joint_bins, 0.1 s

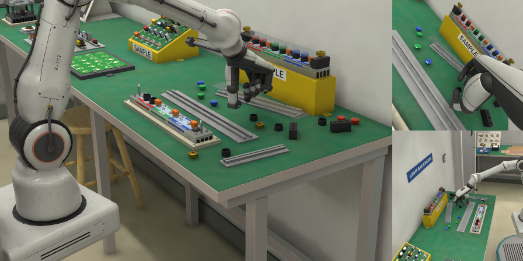R joints 15 11 107 22 35 -57, 662 -80 43, 1 1 -100, 99 17 1, 17, tips 24 40 154, 25 94 156, 9 62 105, -14 57 94, -31 55 84. Torso joints 334. Base. Camera -604 -1176 688, 64 66 -39, 71 -71 -3

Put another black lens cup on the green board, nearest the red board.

130 133 125 133 129 120 30 128 128 128 128 128 128 128 128 128 128 128 128 128 128 128 128 128 128 128
